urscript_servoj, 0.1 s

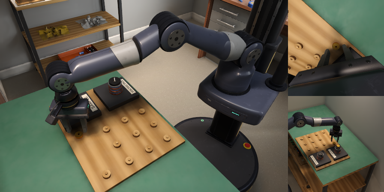R joints 25 72 24 0 84 -68, 666 -281 57, 0 1 -100, 68 -74 -1, 44. Torso joints 452. Base. Camera 885 209 656, -56 -48 -68, -66 75 1
servoj([0.4363, 1.2622, 0.4159, 0.0065, 1.4701, -1.1793])
rq_move(154)
set_torso([0.452])
set_base([0.000, 0.000, 0.0000])

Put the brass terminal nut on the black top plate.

servoj([0.4365, 1.2664, 0.4222, 0.0064, 1.4599, -1.1794])
set_base([0.000, 0.000, -0.0001])
